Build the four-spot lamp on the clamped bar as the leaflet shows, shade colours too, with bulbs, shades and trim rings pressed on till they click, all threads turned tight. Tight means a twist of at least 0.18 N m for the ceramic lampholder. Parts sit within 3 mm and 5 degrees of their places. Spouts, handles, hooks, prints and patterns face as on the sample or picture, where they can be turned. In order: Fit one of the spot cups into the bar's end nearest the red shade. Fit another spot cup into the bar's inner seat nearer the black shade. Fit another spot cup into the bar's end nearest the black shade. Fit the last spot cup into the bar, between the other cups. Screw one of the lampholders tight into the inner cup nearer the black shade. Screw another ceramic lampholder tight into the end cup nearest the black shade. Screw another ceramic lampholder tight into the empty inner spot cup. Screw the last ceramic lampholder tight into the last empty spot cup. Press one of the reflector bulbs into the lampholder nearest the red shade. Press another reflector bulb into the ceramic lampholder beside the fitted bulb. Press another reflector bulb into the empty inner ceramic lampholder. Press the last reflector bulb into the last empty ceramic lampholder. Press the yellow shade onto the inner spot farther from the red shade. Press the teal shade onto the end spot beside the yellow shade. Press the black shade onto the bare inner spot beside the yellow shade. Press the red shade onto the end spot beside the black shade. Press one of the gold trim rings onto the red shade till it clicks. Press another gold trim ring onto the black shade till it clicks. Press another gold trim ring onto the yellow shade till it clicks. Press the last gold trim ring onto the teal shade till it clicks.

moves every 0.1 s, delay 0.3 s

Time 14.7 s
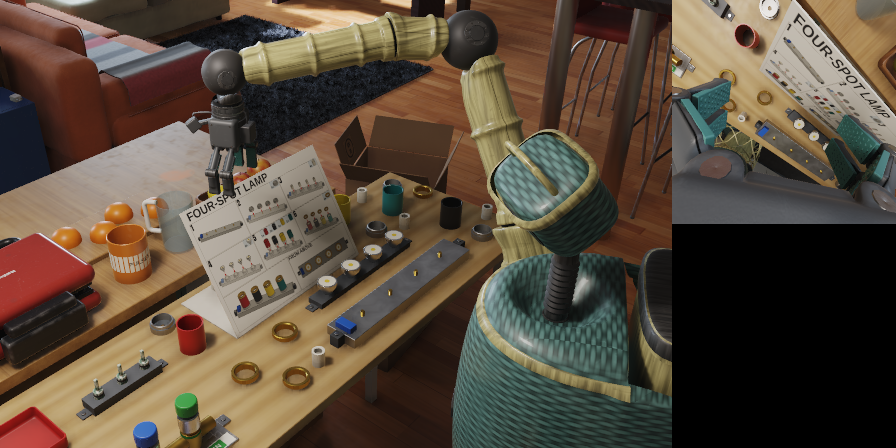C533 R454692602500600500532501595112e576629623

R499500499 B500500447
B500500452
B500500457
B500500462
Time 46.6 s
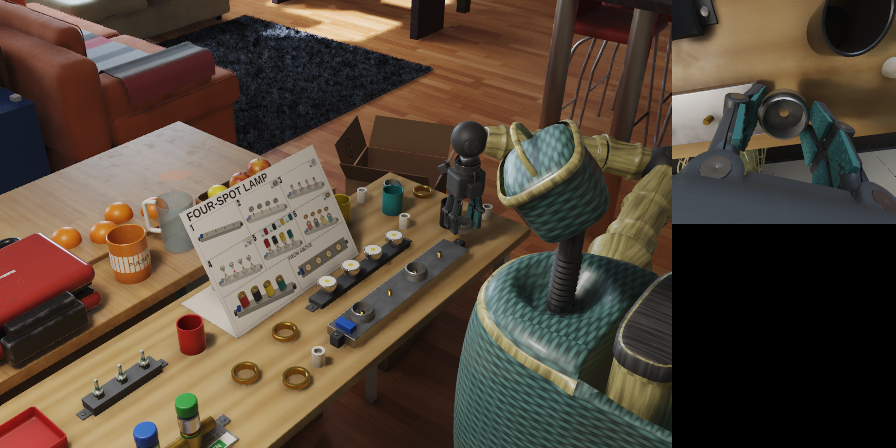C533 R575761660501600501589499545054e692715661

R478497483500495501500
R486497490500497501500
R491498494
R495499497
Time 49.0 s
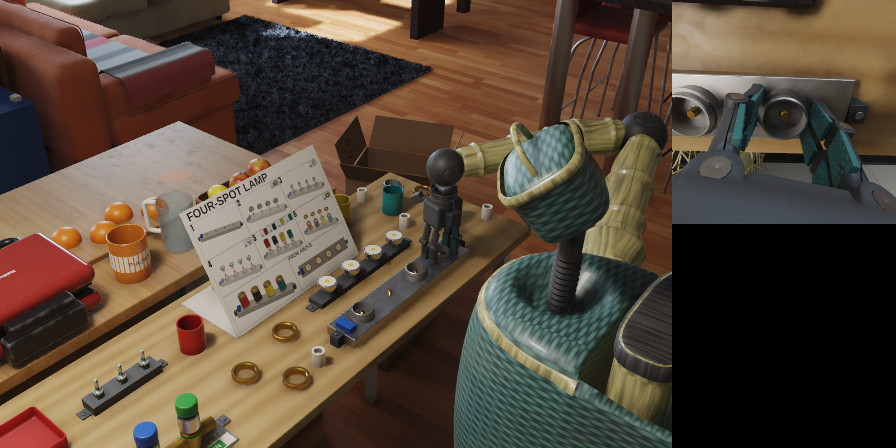C533 R563769641500600501582499558054e680703665

R503501498
hold
hold
R502501499
hold
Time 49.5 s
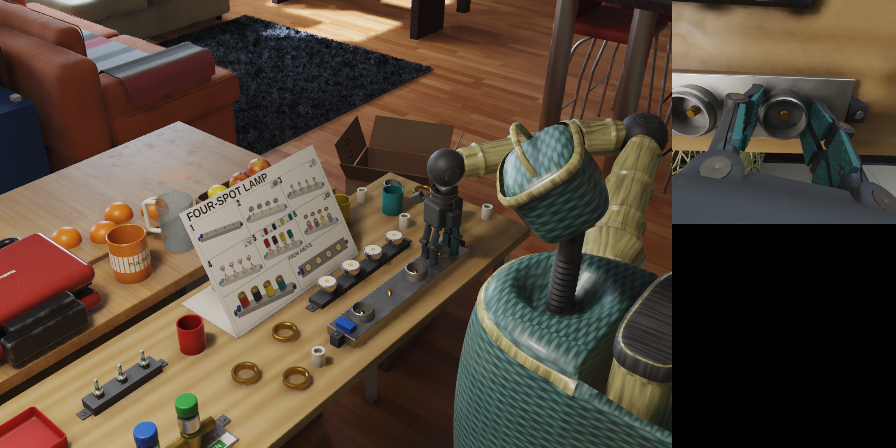C533 R563769641500600501582500558054e681705665

hold
R500500499
R499499500
hold
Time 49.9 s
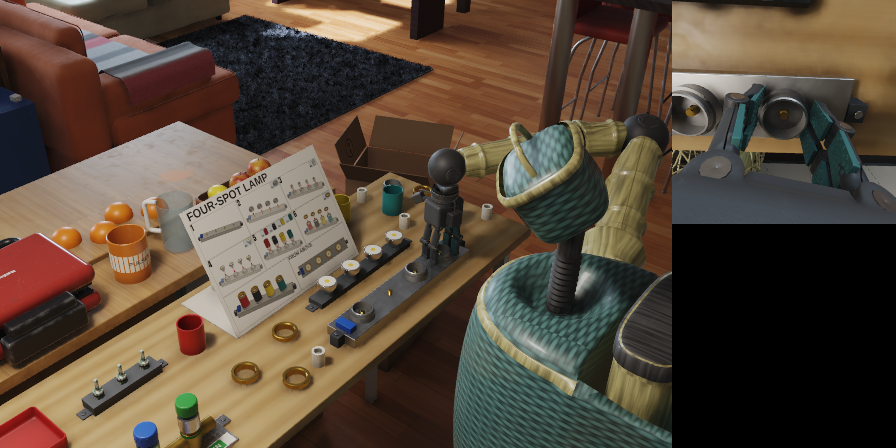C533 R564769642500600501582500558054e682705665

R499501500
hold
hold
R499499499
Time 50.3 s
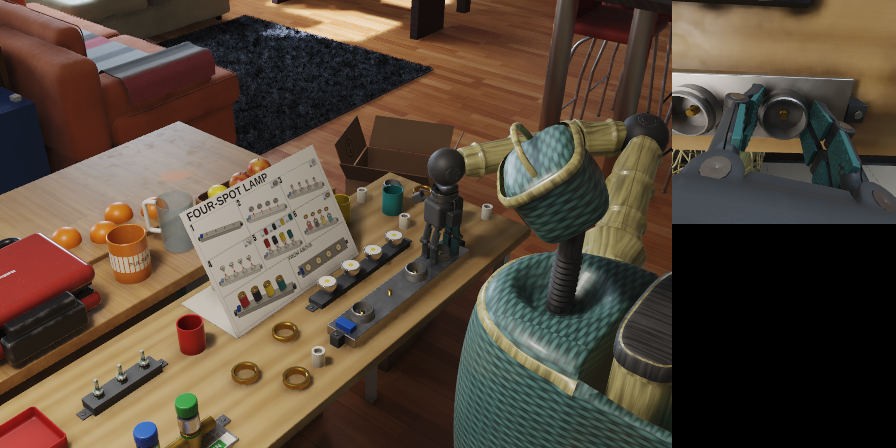C533 R563769642500600500582500558054e681704665

hold
hold
R499501500
hold
hold
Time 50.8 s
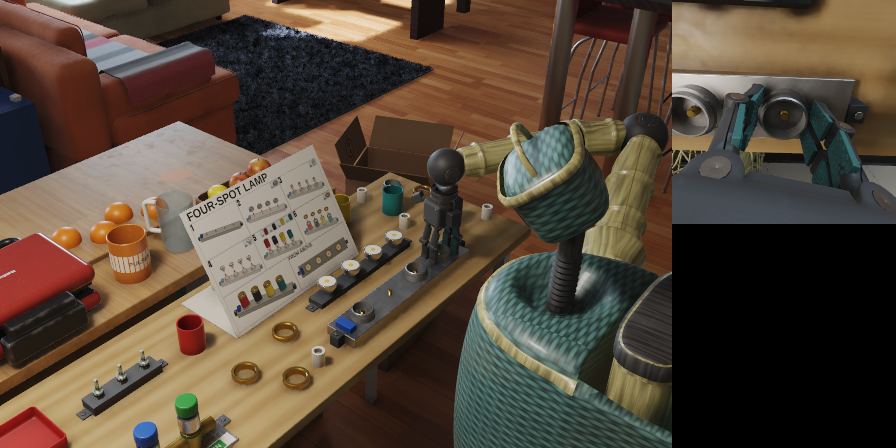C533 R563769642500600500582500558054e681704665

hold
R500499500
hold
hold
R500501499e500504501
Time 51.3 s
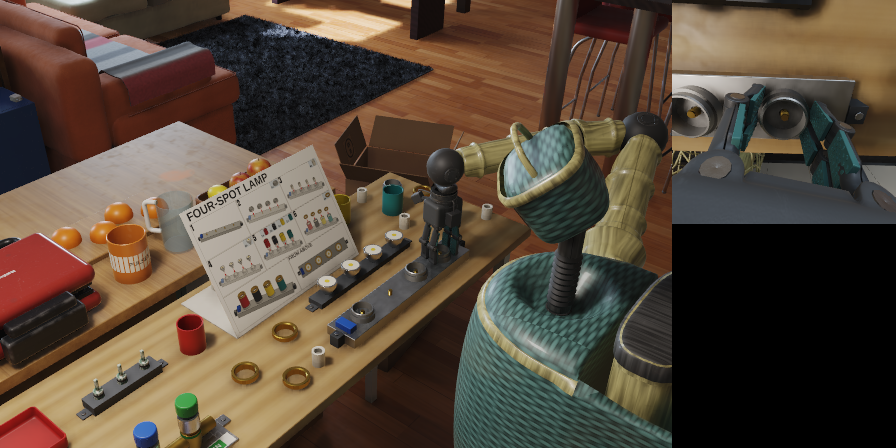C533 R563769642500600500582500558054e681704665

hold
hold
R500499500
hold
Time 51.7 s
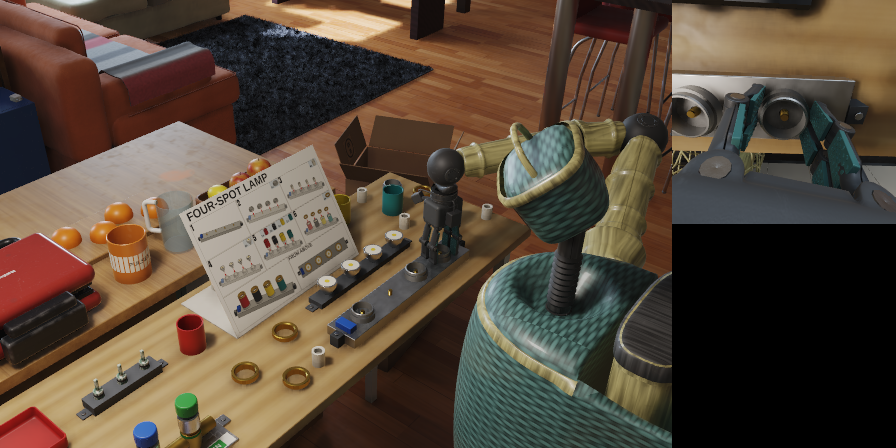C533 R563769642500600500582500558054e681705665

hold
R500501499
hold
hold
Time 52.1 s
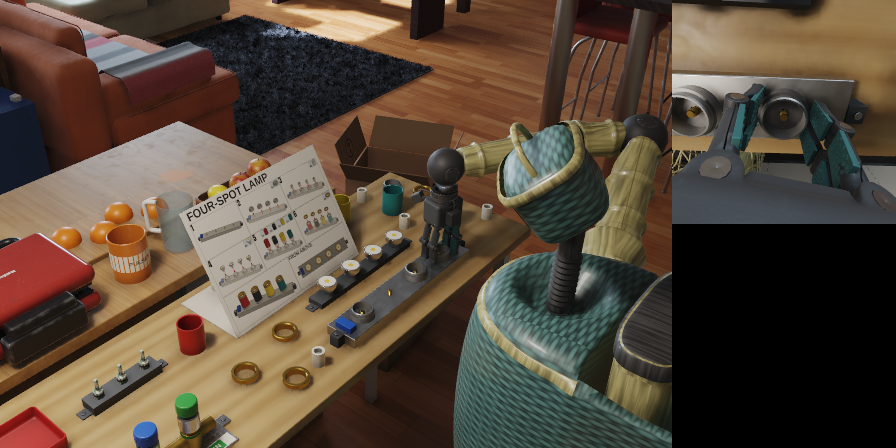C533 R563769642500600500582500558054e681705665

R500501499500500500516
hold
hold
hold
